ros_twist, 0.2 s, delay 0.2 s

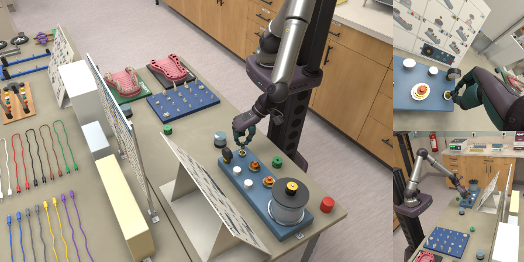R 380 362 108, 0 0 -100, 98 -20 0, 4, tips 15 33 124, 16 58 125, 7 45 63, -10 43 56, -22 42 51. Base. Camera 792 1080 923, -23 -70 -67, -94 35 -5

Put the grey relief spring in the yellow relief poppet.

twist: {linear: {x: -0.001, y: 0.003, z: -0.015}, angular: {x: 0.00, y: 0.00, z: 0.00}}
gripper: {position: 0.000}
thumb: {thumb_x: 0.000, thumb_y: 0.000, thumb_z: 0.000}
index: {index_x: 0.000, index_y: 0.000, index_z: 0.000}
middle: {middle_x: 0.000, middle_y: 0.000, middle_z: 0.000}
ring: {ring_x: 0.000, ring_y: 0.000, ring_z: 0.000}
little: {little_x: 0.000, little_y: 0.000, little_z: 0.000}
cmd_vel: {linear: {x: 0.000, y: 0.000}, angular: {z: 0.00}}
